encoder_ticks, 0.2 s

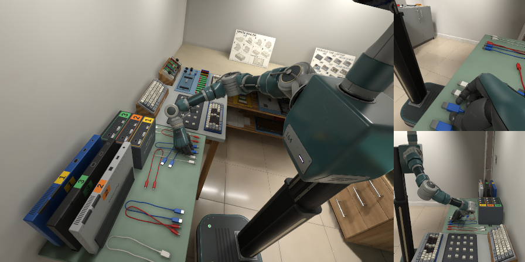R joints 30 57 -58 75 112 -84 -75, 327 -271 14, -56 4 -83, 4 100 3, 7, tips 17 32 124, 15 64 125, 6 44 74, -10 40 66, -21 39 60. Torso joints 794. Base. Camera 440 328 716, -14 -72 -68, -99 4 16
2387,2691,1383,2901,3322,1088,1192,7,17,32,124,15,64,125,6,44,74,-10,40,66,-21,39,60,794,0,0,2048

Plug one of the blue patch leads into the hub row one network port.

2386,2691,1383,2899,3322,1088,1190,8,14,32,124,15,62,125,6,44,75,-10,40,67,-20,39,59,793,0,0,2048
